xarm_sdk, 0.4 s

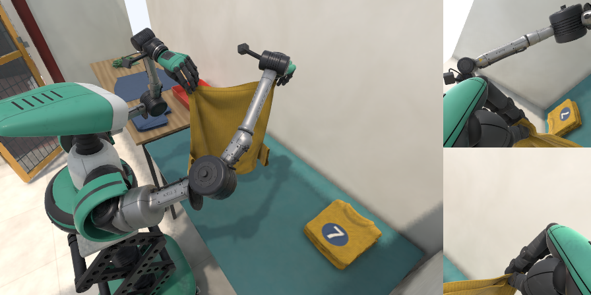R 654 -129 1348, 22 41 -89, 87 33 37, 0, tips 13 42 124, 21 48 125, 5 52 127, -12 47 122, -28 49 109. L 387 -30 1352, 37 -37 -85, -9 90 -43, 0, tips 15 -40 125, 22 -51 126, 6 -49 127, -12 -47 122, -28 -49 109. Base. Camera 96 -683 1717, 40 64 -66, 84 -54 -2
right.set_servo_cartesian([653.8, -129.4, 1347.9, 157.6, -16.3, 117.6])
right.set_gripper_position(0)
right.move_thumb(12.6, 42.2, 124.0)
right.move_index(21.0, 47.6, 124.8)
right.move_middle(5.2, 51.8, 126.6)
right.move_ring(-12.4, 47.5, 122.0)
right.move_little(-27.6, 48.8, 109.5)
left.set_servo_cartesian([386.6, -29.7, 1351.6, -153.1, 17.1, -165.7])
left.set_gripper_position(0)
left.move_thumb(15.3, -40.4, 125.1)
left.move_index(21.8, -50.5, 125.7)
left.move_middle(5.9, -49.2, 126.9)
left.move_ring(-12.3, -47.3, 122.1)
left.move_little(-27.8, -49.2, 109.4)
base.move(0.0, 0.0, 0.0)

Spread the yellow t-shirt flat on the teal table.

right.set_servo_cartesian([654.5, -166.6, 1345.4, 157.8, -17.4, 113.3])
right.move_thumb(20.3, 78.1, 104.1)
right.move_index(18.6, 27.6, 114.7)
right.move_middle(5.0, 38.3, 119.5)
right.move_ring(-12.4, 48.3, 122.0)
right.move_little(-27.7, 49.2, 109.4)
left.set_servo_cartesian([380.7, -89.3, 1351.2, -154.6, 16.1, -167.5])
left.move_thumb(20.3, -78.9, 104.0)
left.move_index(18.5, -29.1, 115.1)
left.move_middle(4.8, -36.0, 119.6)
left.move_ring(-12.3, -47.2, 122.1)
left.move_little(-27.7, -49.9, 109.4)
base.move(-0.1, -0.2, 0.0)
